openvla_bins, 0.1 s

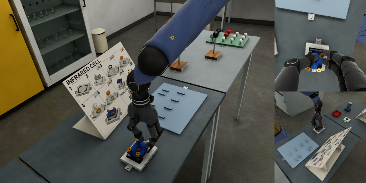R 31 182 829, 10 82 57, 86 22 -46, 12, tips 0 -18 176, 15 17 178, -15 16 178. Camera 684, -10 -82 -57

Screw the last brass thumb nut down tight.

128 128 127 124 91 104 21 128 128 128 128 128 128 128 128 128
